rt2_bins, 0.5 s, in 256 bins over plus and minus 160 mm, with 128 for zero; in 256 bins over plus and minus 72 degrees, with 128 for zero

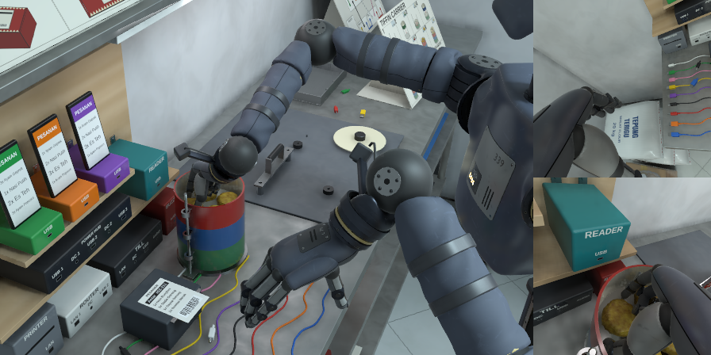R 625 -262 145, 34 5 -94, 15 -99 0, 39, tips 15 9 124, 15 84 125, 6 43 74, -10 40 66, -22 39 59. L 475 270 374, 0 0 -100, -100 0 0, 96, tips 15 12 123, 21 -106 124, 4 -106 125, -13 -107 122, -28 -104 102. Base. Camera 575 861 973, -8 -82 -56, -100 8 2

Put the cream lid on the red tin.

0 128 128 158 128 128 128 150 128 128 128 128 128 128 128 128 128 128 128 128 128 128 128 128 128 128 128 128 128 0 128 128 128 128 128 128 128 128 128 128 128 128 128 128 128 128 128 128
